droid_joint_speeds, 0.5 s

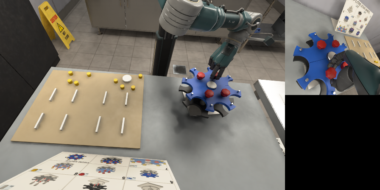R joints 85 4 -104 107 66 -107 156, 416 79 154, -3 7 -100, 62 -78 -7, 24, tips 1 26 122, 27 63 124, 7 69 126, -10 43 56, -22 42 51. Torso joints 823. Base. Camera 808 -357 611, -58 13 -81, 17 98 4

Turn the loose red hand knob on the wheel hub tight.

[0.18, 0.21, -0.20, 0.35, -0.44, 0.54, -0.97, 0.56, 0.019, -0.019, 0.002, 0.000, 0.025, 0.000, -0.002, 0.014, 0.001, 0.000, -0.003, 0.008, -0.001, -0.002, 0.006, 0.001, 0.000, 0.000, -0.002]
